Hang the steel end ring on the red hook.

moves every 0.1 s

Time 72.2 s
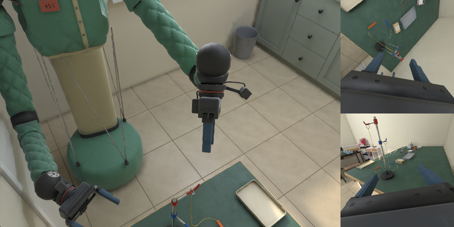C548 R454707329589507455456487411110e335737454 L524649351496578437477438425072e534691479

done
